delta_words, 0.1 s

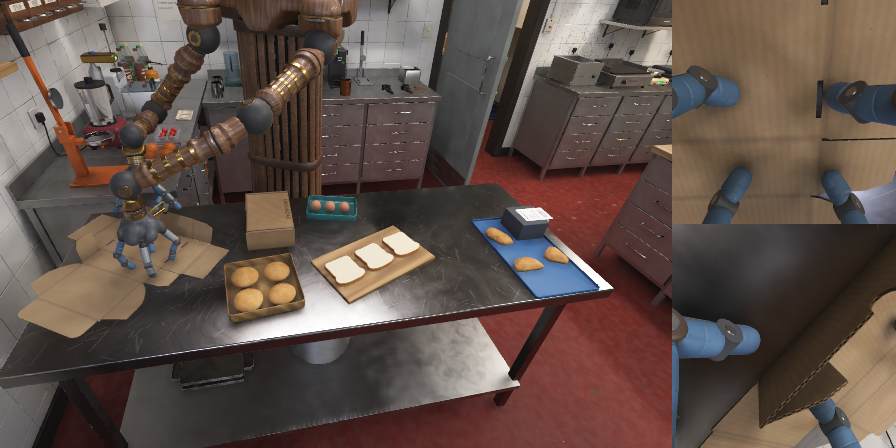R -679 800 1123, 13 90 -43, -30 -37 -88, 60, tips 0 -40 171, 146 0 158, -1 40 171, -146 0 157. L -572 823 888, 0 100 0, 92 0 40, 97, tips 0 59 177, 62 1 177, 0 -58 177, -64 1 177. Base. Camera 1723, 2 59 81, 100 -4 0

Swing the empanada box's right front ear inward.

R right 18 down 9 away 8 tipnear 1 tipleft 1 open 1i500500500m501501500r500500500 L right 1 down 19 away 3 tipaway 0 open 10t500504501i501499501m500495501r501499501 B500500500
